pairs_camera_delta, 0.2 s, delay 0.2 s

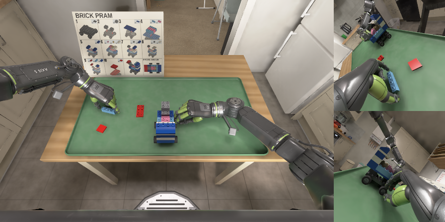R 52 42 654, -70 43 57, -71 -38 -59, 12, tips 15 33 125, 25 60 126, 6 61 125, -10 40 66, -21 39 59. L -261 -9 698, 0 57 82, -96 -22 15, 54, tips 15 1 124, 15 -94 126, 6 -43 74, -10 -40 66, -21 -39 60. Base. Head 0 55. Camera 595, 0 -57 -82

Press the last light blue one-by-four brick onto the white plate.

R: position x=+0 y=+3 z=+4 rotation rx=+0.0 ry=+0.4 rz=-0.3 grip=-12 thumb thumb_x=+0 thumb_y=+0 thumb_z=-1 index index_x=-2 index_y=-8 index_z=-2 middle middle_x=+0 middle_y=+0 middle_z=+1 ring ring_x=+0 ring_y=+0 ring_z=+0 little little_x=+0 little_y=+0 little_z=+0 | L: position x=+1 y=+0 z=+0 grip=-7 thumb thumb_x=+0 thumb_y=-5 thumb_z=+0 index index_x=+0 index_y=+4 index_z=+0 middle middle_x=+0 middle_y=+0 middle_z=+0 ring ring_x=+0 ring_y=+0 ring_z=+0 little little_x=+0 little_y=+0 little_z=+0 | base forward=+0 left=+0 turn_left=+0.0 | head pan=+0.1 tilt=-0.1
